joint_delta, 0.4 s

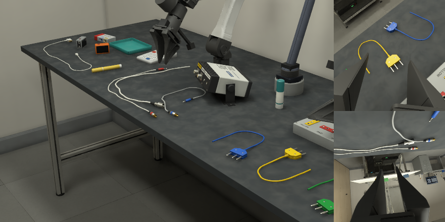R joints 1 -27 135 27 77 -11, 352 -264 919, 68 24 -69, -31 95 2, 25. L joints -58 -13 144 46 32 66, 292 361 916, 74 -42 -53, -65 -64 -40, 75. Camera 1372 1274 1544, -51 -76 -40, -82 57 -3

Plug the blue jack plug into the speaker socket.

R590799223784504605500
